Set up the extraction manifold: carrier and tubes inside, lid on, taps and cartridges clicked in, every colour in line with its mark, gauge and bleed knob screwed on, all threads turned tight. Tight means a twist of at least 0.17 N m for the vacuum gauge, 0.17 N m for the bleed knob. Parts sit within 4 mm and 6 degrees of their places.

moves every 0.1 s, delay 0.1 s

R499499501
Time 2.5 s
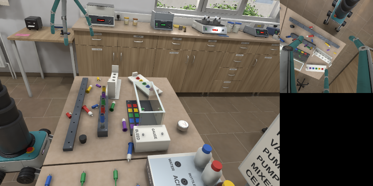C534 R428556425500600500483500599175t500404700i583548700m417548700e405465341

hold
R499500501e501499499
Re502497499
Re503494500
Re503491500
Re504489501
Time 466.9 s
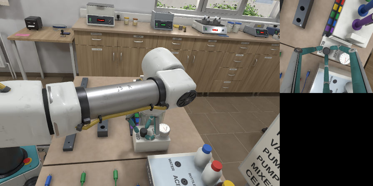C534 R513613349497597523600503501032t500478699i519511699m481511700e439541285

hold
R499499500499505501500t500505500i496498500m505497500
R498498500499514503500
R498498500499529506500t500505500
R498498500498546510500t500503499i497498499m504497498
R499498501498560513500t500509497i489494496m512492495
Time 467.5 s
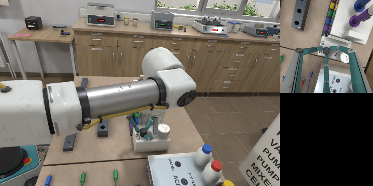C534 R512613349497597522598507481025t500481700i517509699m484510700e438541285

R499498501498567515500t500515494i481490492m519488492
R499498501498569516500t500511496i485494495m513491495
R499498501497570516500t500511496m514490494
R499497501497570516500i487495496m513491495
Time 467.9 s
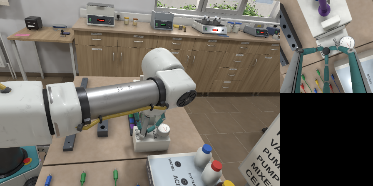C534 R512613349497597522556520419022t500482699i515508698m485509699e439541285

R499497501497570516500
R499497500498570516500m515490494
R498498500498570516500i489495497m514490494e502497500
R498498500497570516500t500510497
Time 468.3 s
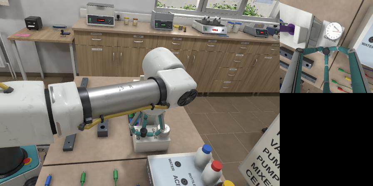C534 R513613349496598522477520405022t500482699i514509697m484510700e439541285

R498498500497570516500
R498498501497570516500
R498498501498571516500
R499499501498571516500
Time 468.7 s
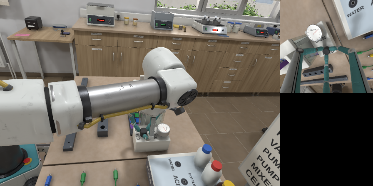C534 R512613349496598522413507452022t500483699i515509698m484509700e439541285

R499499500498570516500
R499499500498570516500
R498499500498570516500i488494497m514489494
R498499501498570516500
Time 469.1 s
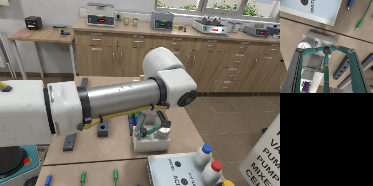C534 R513613349497597522405490530022t500484698i515509698m485510700e439541285

R498499501498570516500t500508498i487493496
R498499501498570517500
R498499501498570517500t500510497i484493494m516487492
R498499501498553513500t500505499i492496498m508493497
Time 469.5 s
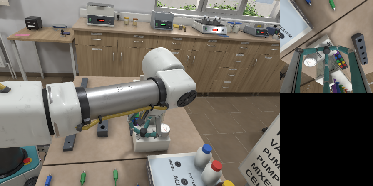C534 R513613349497597522459478589022t500484698i516509699m485510699e439541285

R498499501499523505500t500500501i500500499m499500500
R498499501501488497500t500499500i501501500m499501500
R498499501502459491500t500499500i501501500m498501500e502498501
R499499500503442487500t500499499i502501500m498501500
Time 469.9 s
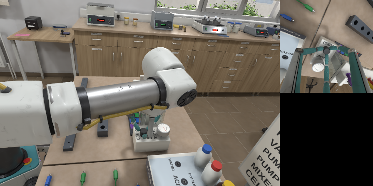C534 R512613349497597522480478595026t500481699i517510699m484510699e439541285

R499498501503434485500t500498500i503501500m498501500
R499498501503431484500t500498500m498502500
R498498500503430484500
R499498500502430484500i501501500m498501500
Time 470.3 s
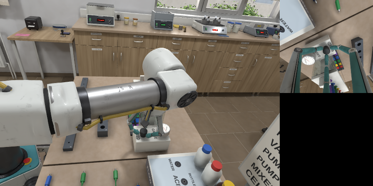C534 R513613349496597523417484554031t500479698i520511699m481512700e439541285

R498499500502430484500t500499501
R499498500503430484500t500498501
R498498500503430484500t500498501
R498498500503431484500t500498500
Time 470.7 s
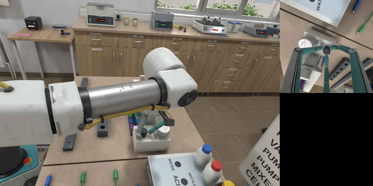C534 R513613349496597522403501477034t500477699i521512699m479513700e439541286

R498498500503431484500
R498499500503430484500e501499500
R499499500503430484500
R499498500503430483500
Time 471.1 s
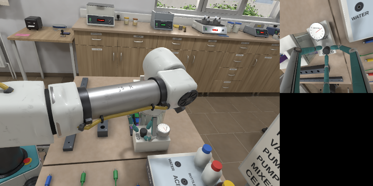C534 R512613349496597522450517415035t500476699i521512699m479513700e439541285

R498498500503430483500
R498498500503430484500
R498498501502430484500
R499499501502430484500
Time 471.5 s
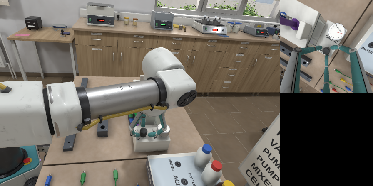C534 R512613349497597522530522407035t500476699i521512699m479513700e439541285

R498499501503430484500
R499498500503430484500t500501500i498499500m502498500
R498498500503430484500t500506498i491495497m509494497
R499498500502442487500t500501500i498499500m502498500e502498501
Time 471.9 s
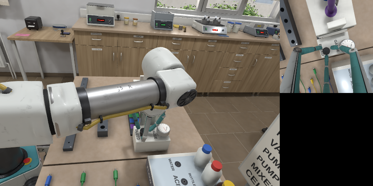C534 R512613349497597522591512460033t500476699i520511699m480512700e439542285

R498498500501463492500t500507499i492496498m508495498
Rt500498501i504501501m497503501
R498499501i504501501
Rt500497501i505501501m496503501
